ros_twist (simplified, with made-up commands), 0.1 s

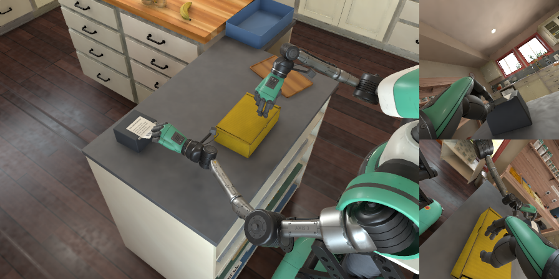R 496 -144 969, 6 -2 -100, 2 100 -2, 33, tips 15 23 125, 24 71 126, 6 70 125, -10 40 66, -21 39 60. L 770 167 948, 86 7 -50, -48 -19 -86, 0, tips 16 -43 123, 18 -53 125, 6 -45 63, -10 -43 56, -22 -42 51. Base. Camera 124 715 1871, 39 -52 -76, -81 -59 0

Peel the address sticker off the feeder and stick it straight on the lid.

right_twist: {linear: {x: 0.000, y: 0.000, z: 0.000}, angular: {x: 0.00, y: 0.00, z: 0.00}}
right_gripper: {position: 0.034}
right_thumb: {thumb_x: 0.000, thumb_y: 0.000, thumb_z: 0.000}
right_index: {index_x: 0.000, index_y: 0.000, index_z: 0.000}
right_middle: {middle_x: 0.000, middle_y: 0.000, middle_z: 0.000}
right_ring: {ring_x: 0.000, ring_y: 0.000, ring_z: 0.000}
right_little: {little_x: 0.000, little_y: 0.000, little_z: 0.000}
left_twist: {linear: {x: -0.016, y: 0.003, z: 0.082}, angular: {x: 0.00, y: 0.00, z: 0.00}}
left_gripper: {position: 0.001}
left_thumb: {thumb_x: 0.000, thumb_y: 0.000, thumb_z: 0.000}
left_index: {index_x: 0.000, index_y: 0.000, index_z: 0.000}
left_middle: {middle_x: 0.000, middle_y: 0.000, middle_z: 0.000}
left_ring: {ring_x: 0.000, ring_y: 0.000, ring_z: 0.000}
left_little: {little_x: 0.000, little_y: 0.000, little_z: 0.000}
cmd_vel: {linear: {x: 0.000, y: 0.000}, angular: {z: 0.00}}
